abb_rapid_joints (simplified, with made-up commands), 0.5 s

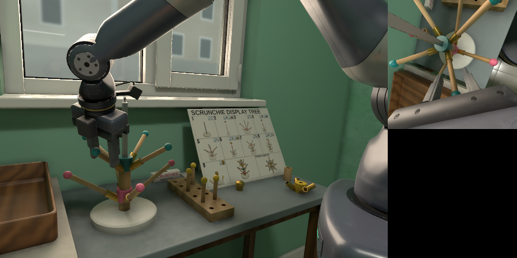R joints -19 52 72 -27 53 -57, 613 107 188, 22 -31 -92, -97 -8 -21, 46. Torso joints 528. Camera 178 499 357, 47 -87 -17, -87 -48 5
MoveAbsJ [-19.3,51.5,71.6,-27.3,53.4,-57.3], v10, fine, tool0;
g_MoveTo 45.6;
Set_torso [528.2];

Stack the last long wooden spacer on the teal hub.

MoveAbsJ [-15.5,42.0,79.1,-26.3,54.4,-61.9], v150, fine, tool0;
